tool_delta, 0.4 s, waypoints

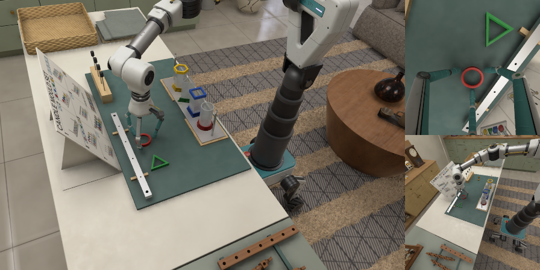R -132 859 764, 0 100 0, -90 0 -44, 69, tips 0 -41 200, 35 20 200, -36 20 200. Base. Camera 1664, 7 73 68, 99 -10 0

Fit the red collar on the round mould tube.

R500499502500500500490t500506500i495497500m505497500 B500500500
